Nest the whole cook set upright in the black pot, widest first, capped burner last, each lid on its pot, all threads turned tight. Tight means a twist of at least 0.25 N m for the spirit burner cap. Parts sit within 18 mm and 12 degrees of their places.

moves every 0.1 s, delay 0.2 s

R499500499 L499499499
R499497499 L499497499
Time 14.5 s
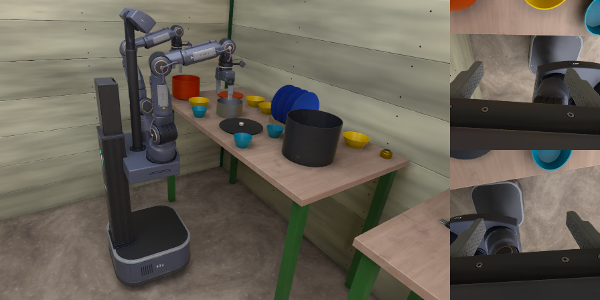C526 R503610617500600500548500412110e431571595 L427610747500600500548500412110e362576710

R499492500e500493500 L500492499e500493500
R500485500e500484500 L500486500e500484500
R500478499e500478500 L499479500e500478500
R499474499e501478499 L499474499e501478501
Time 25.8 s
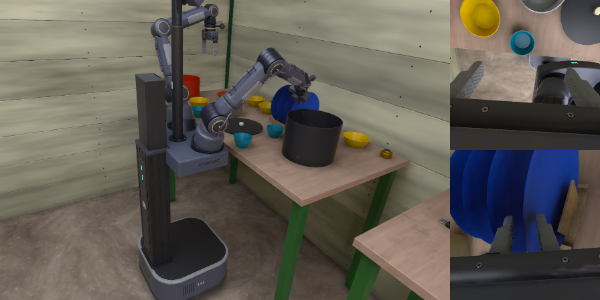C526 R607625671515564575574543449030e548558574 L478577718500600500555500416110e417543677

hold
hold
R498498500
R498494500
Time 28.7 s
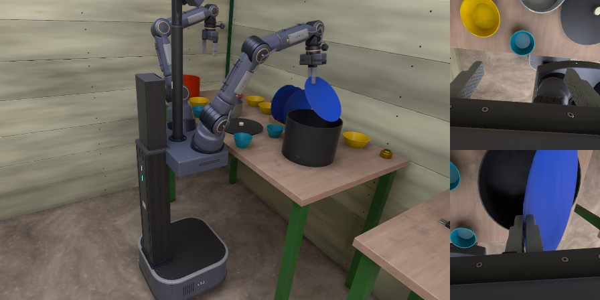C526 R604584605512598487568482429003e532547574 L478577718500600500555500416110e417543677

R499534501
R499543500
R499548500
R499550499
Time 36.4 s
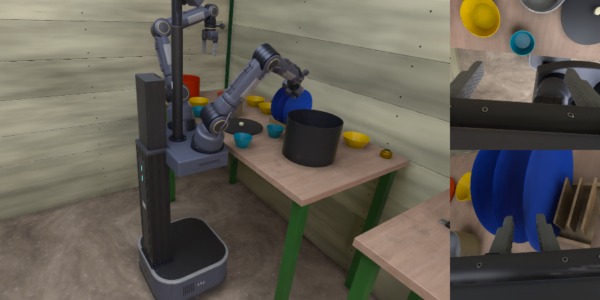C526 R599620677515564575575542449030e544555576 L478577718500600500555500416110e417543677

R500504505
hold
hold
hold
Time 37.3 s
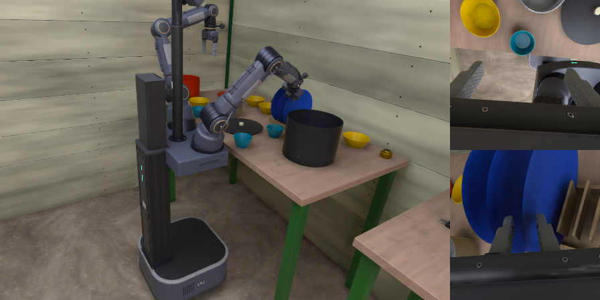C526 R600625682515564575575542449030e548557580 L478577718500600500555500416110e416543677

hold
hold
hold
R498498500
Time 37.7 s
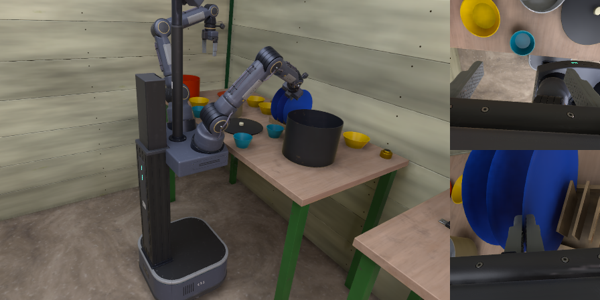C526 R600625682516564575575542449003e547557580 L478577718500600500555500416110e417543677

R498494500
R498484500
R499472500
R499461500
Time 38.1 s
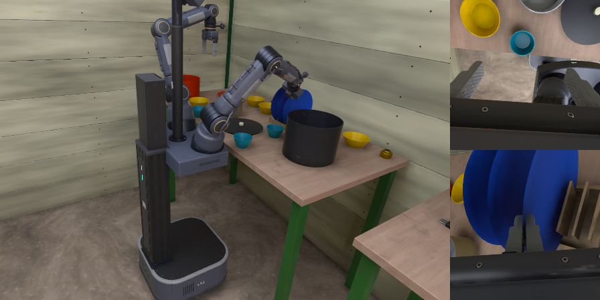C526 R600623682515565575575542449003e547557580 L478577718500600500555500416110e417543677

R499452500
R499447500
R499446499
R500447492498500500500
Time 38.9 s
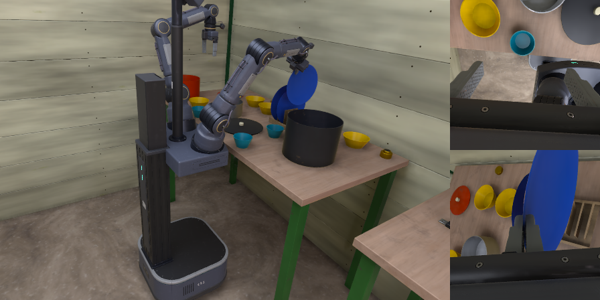C526 R600585678515568571574540446003e537550580 L478577718500600500555500416110e416543677

R504482433476502501500
R504490431475502501500
R504496428473502501500
R504501426472503502500
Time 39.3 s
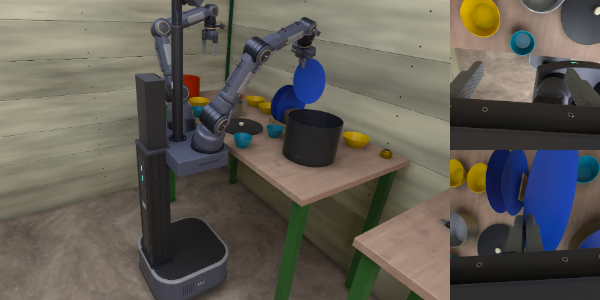C526 R602575653516587547572522434003e534548579 L478577718500600500555500416110e417543677

R504506426473503502500
R504512430475502502500
R503519435476501501500
R502522449481501501500
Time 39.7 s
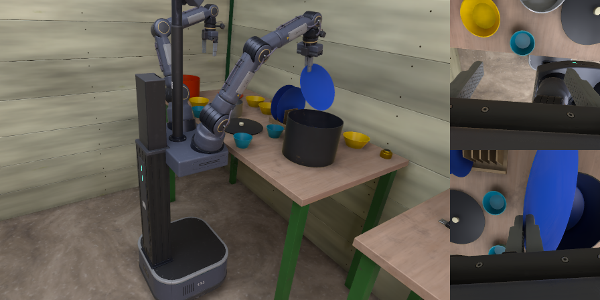C526 R603575624515598511569498428003e534548579 L478577718500600500555500416110e417543677

R501519468488501501500
R501514483493500500500
R500507493
hold
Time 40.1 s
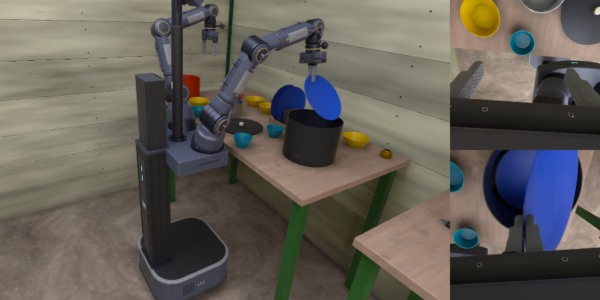C526 R604583605513598488568482429003e531547575 L478577718500600500555500416110e417543677

hold
hold
R499504501499501501500
R500510502498501502500
R501521502
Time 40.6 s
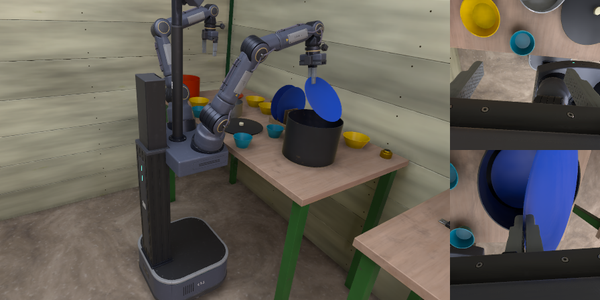C526 R604584604513598487568481429003e531547574 L478577718500600500555500416110e417543677

R501531502498500502500
R500539501
R499543500
R498546499
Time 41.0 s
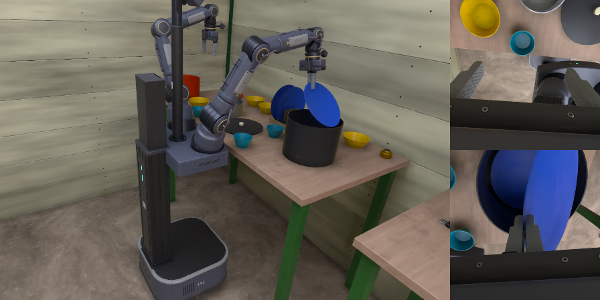C526 R605593606510598484568481429003e532547575 L478577718500600500555500416110e417543677

R499546499
R500545499
R500540498
R501536497
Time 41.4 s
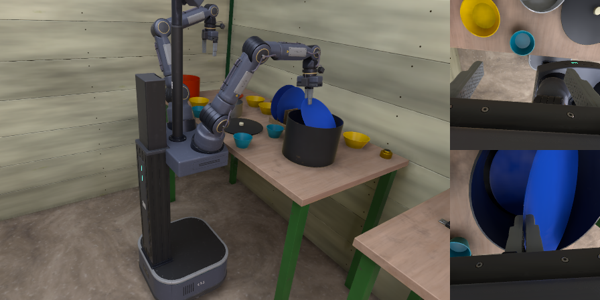C526 R605612606510598483568481429003e533548574 L478577718500600500555500416110e417543677

R502530496
R501523497
R500517498
R500510498
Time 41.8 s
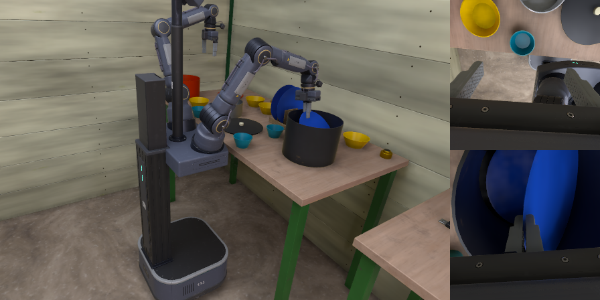C526 R606628605510598483568481429003e535549575 L478577718500600500555500416110e417543677

R500505499
hold
R499500500
hold
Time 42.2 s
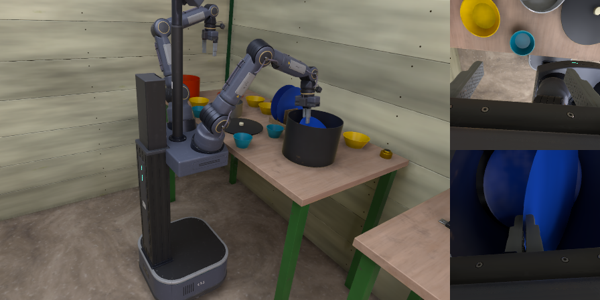C526 R606633604510598483568481429003e537550576 L478577718500600500555500416110e417543677

hold
R500499499502500498540
R501498498503499497540
R504497495503499497540
R507497492501500499540
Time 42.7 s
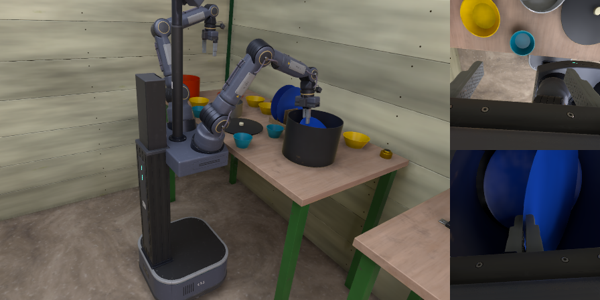C526 R607633604511598485568481429003e537550575 L478577718500600500555500416110e417543677

R509500490500500500540
R508502490500500500540
R503503495500500500536
R498503500501500501500
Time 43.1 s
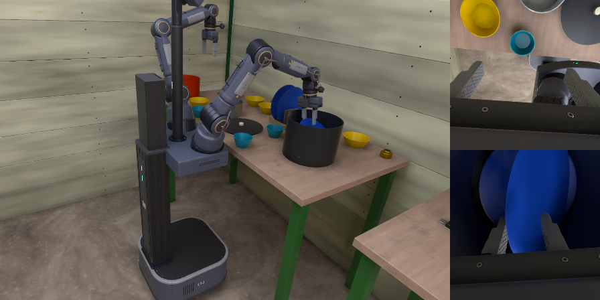C526 R610633601513598487568482429043e537550574 L478577718500600500555500416110e417543677

R494506505502500502500
R491510507503500503500
R490514508504500504500
R491516507505500504500
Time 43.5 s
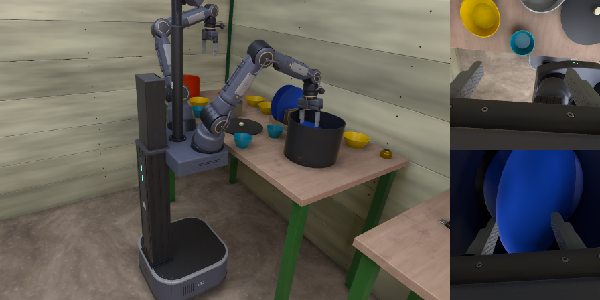C526 R609635602511599489568484429077e537550574 L478577718500600500555500416110e417543677

R492517507505500504500
R492517507504500504500
R493517507504500504500
R493518506505500504500
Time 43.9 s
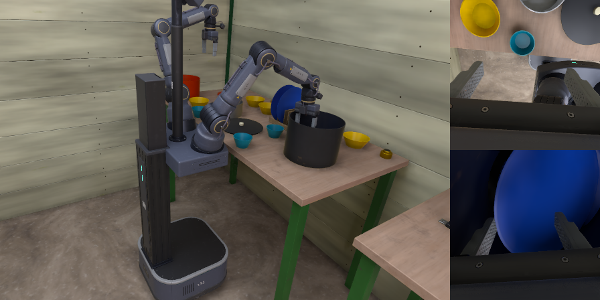C526 R606642605505600495569493428079e539551574 L478577718500600500555500416110e417543677

R494518505505500504500
R493518505504500504500
R494517505504500504500
R495515504504500504500
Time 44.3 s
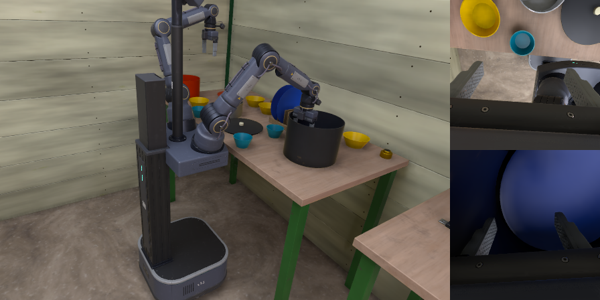C526 R603650608499600501569502428079e543554574 L478577718500600500555500416110e417543677

R497508502503500503500
R498499500
R499488499501500500500
R500481499
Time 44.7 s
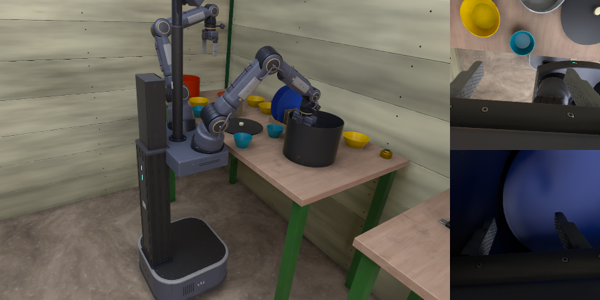C526 R602655610494600506569509428079e546556574 L478577718500600500555500416110e417543677

R500481499
R500486499
R500493499
hold
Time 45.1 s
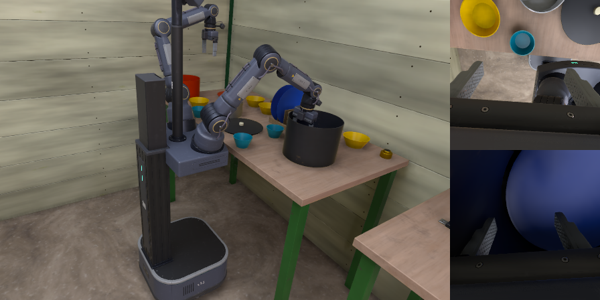C526 R602649609494600507569509428079e544555573 L478577718500600500555500416110e417543677

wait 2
R499499499
R499497499500500500460
R499493499500500500460
R499484500500500500460
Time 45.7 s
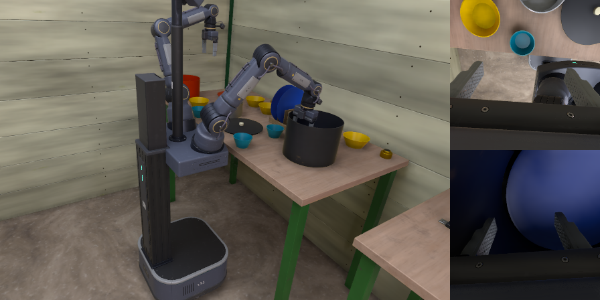C526 R602648609494600507569509428079e543554573 L478577718500600500555500416110e417543677

R499473500
R499461500
R499452499500500500466
R499449501
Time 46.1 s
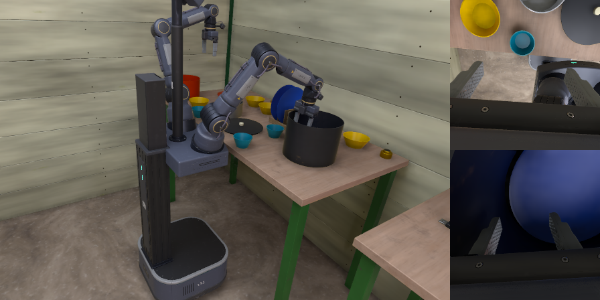C526 R602640609494600507569509428057e541553572 L478577718500600500555500416110e417543677

R499447504501500500500
R497452515505500499500
R494456530509500497500
R491466545514500496500
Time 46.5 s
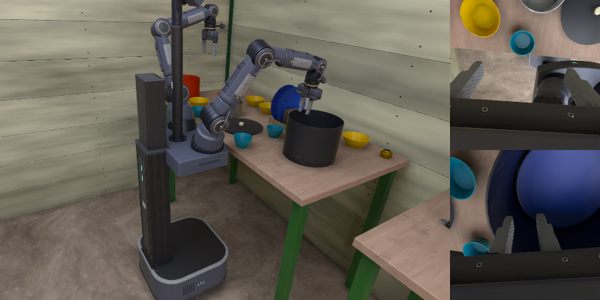C526 R602618611494600508569510428031e537550570 L478577718500600500555500416110e417543677

R490475558518500495500
R489482566520501494500
R488488567521501494500
R487492569522500493500
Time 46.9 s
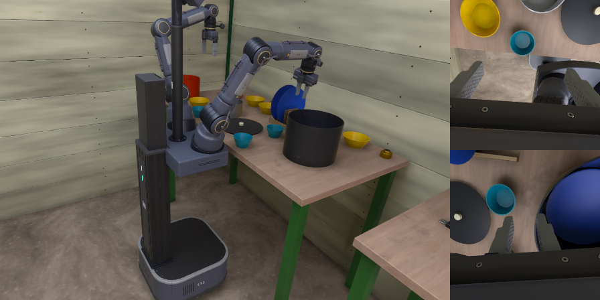C526 R599605631501596529570520431031e534548570 L478577718500600500555500416110e417543677

R488496568522500493500
R488502568521500494500
R488508567521500494500
R489517559519500495500
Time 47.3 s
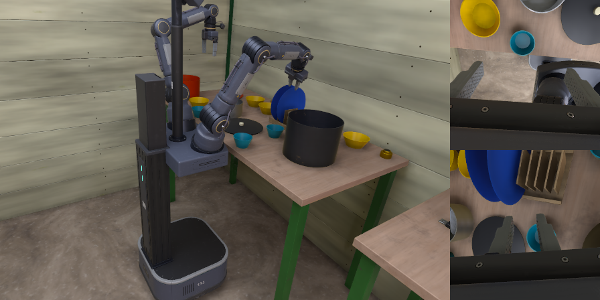C526 R594603660509582556572533439031e533548572 L478577718500600500555500416110e417543677

R491527545516501496500
R495529527510501497500
R497525513505500498500
R499516503502500499500
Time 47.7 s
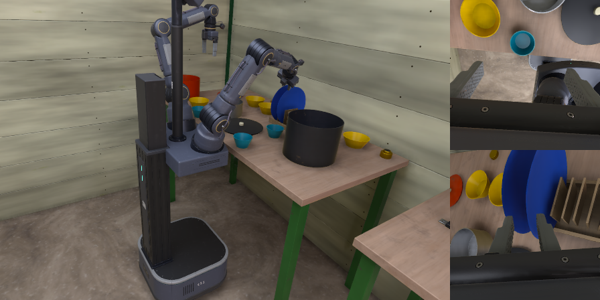C526 R591611682514566574574542448031e537550577 L478577719500600500555500416110e417543677

hold
hold
hold
R500503502
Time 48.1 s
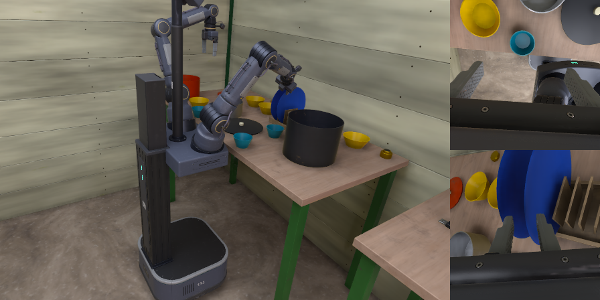C526 R590616685515564576575543449031e541552578 L478577718500600500555500416110e417543677

R501506506
R502511511
R503514516
R503515517
R503513515
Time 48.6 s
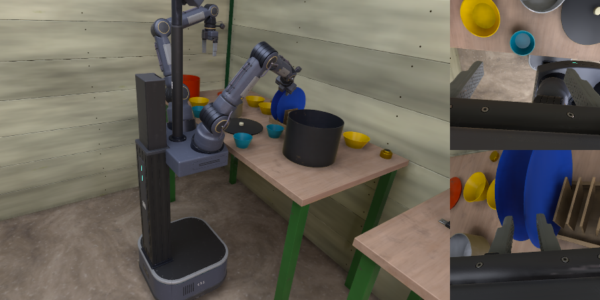C526 R591619687515564576575543449031e542554581 L478577718500600500555500416110e417543677

R501508509
R500504505
hold
hold
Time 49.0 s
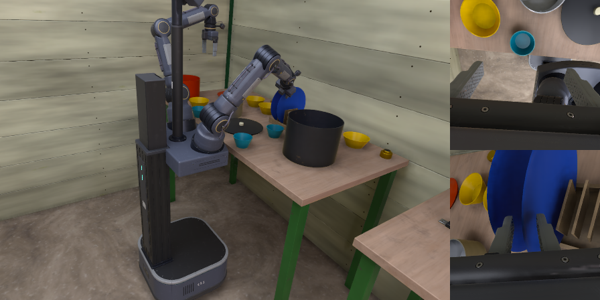C526 R592625693515564575575543449031e546557587 L478577719500600500555500416110e417543677

hold
R499499499500500500470
hold
hold
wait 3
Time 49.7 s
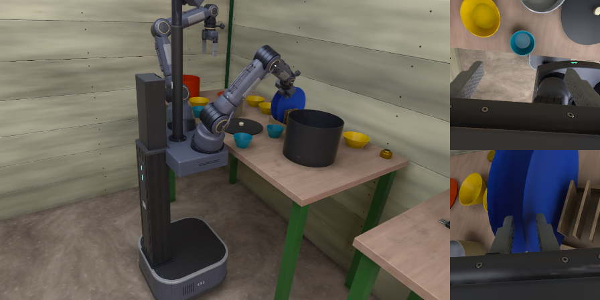C526 R592625694515564575575543449022e546557587 L478577718500600500555500416110e416543677

hold
R498501500
R498499500
R498496500
R498486500
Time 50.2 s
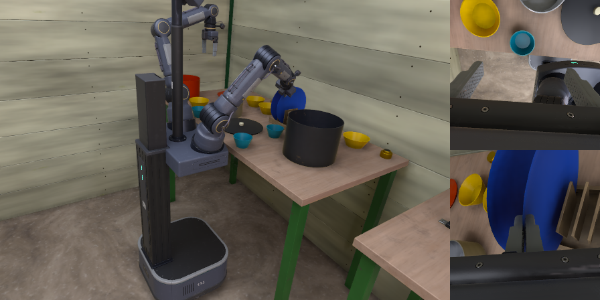C526 R593624694516564576575542449003e546557587 L478577718500600500555500416110e417543677

R498473500
R499461500
R499454500
R499449499
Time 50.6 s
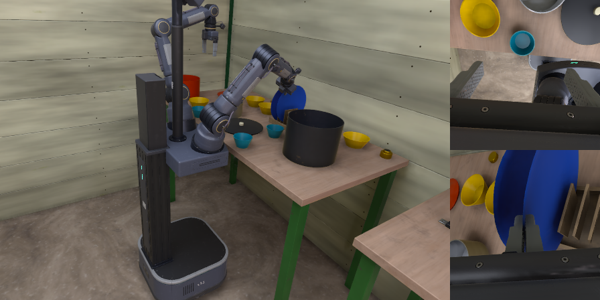C526 R593620694515565575575542449003e544556587 L478577718500600500555500416110e417543677

R500447497501501500500
R502449489497501500500
R503450477493500500500
R505456464489501500500
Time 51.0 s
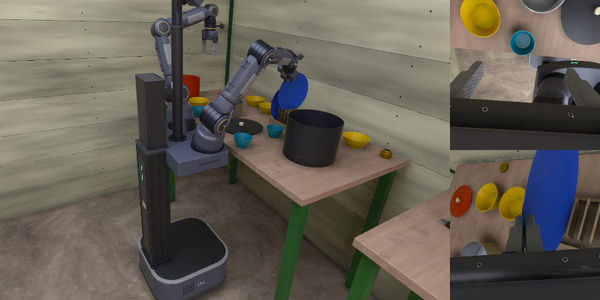C526 R592600694515564575575542449002e538552586 L478577718500600500555500416110e416543677

R507464450485501500500
R508475442482502501500
R509482437480502501500
R509487434479502501500
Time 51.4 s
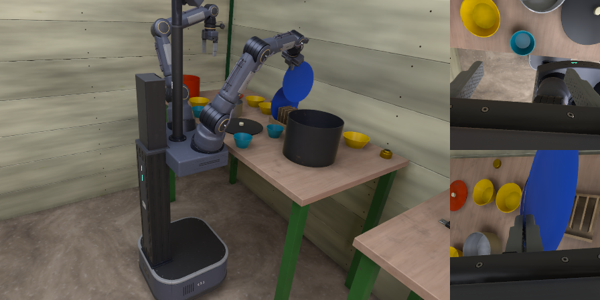C526 R594582680516575564574534442002e534549584 L478577718500600500555500416110e416543677

R509491432478502501500
R509495430478502501500
R510498430478502501500
R510501430478502501500
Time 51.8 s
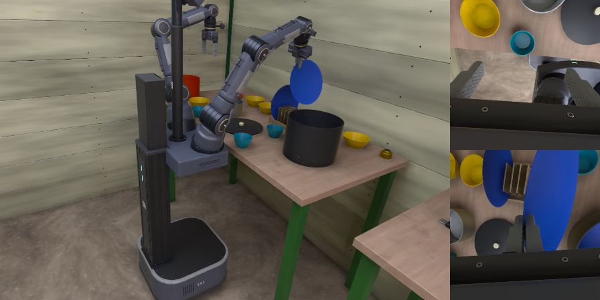C526 R598576654516590540571518432002e532548582 L478577718500600500555500416110e417543677

R509505432478501501500
R509510434479501501500
R508516440481502501500
R506519453485501501500
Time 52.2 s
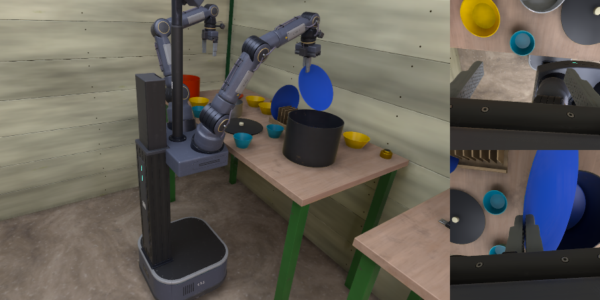C526 R602576625515598510569497428002e532548579 L478577718500600500555500416110e417543677

R503517469489500501500
R501512483494500500500
hold
hold
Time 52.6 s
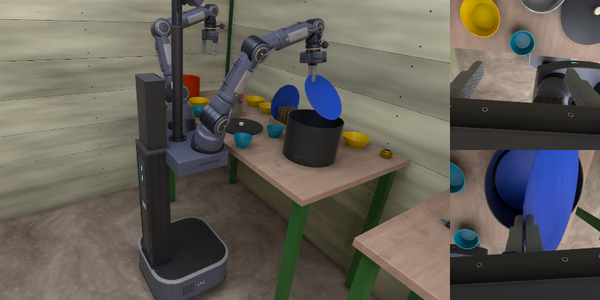C526 R605583606513598488568483429002e531547576 L478577718500600500555500416110e417543677

hold
hold
R500503501499500501500
R501509502
R501520502499501501500
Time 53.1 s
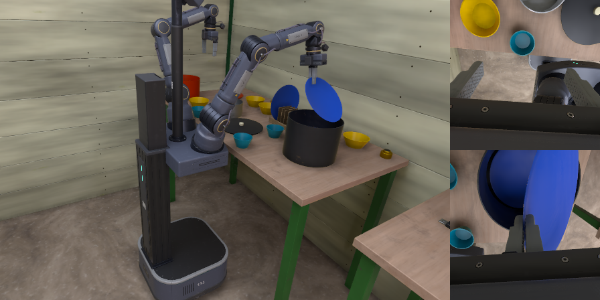C526 R605585604513598487568481429002e531547575 L478577718500600500555500416110e417543677

R501530502499501501500
R500538501
R500544501
R499545500
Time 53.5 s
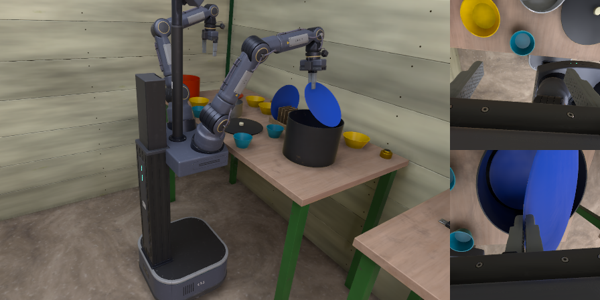C526 R606592605511598485568481429002e532547575 L478577718500600500555500416110e417543677

R499546499
R499543498
R500540498e504502505
R501535497
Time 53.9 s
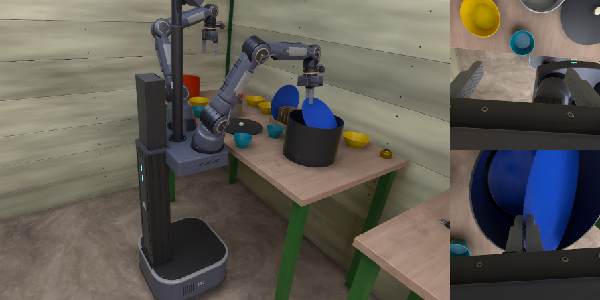C526 R606611606511598485568481429002e532547574 L478577718500600500555500416110e417543677

R501530497
R501523496
R501516498
R500510499
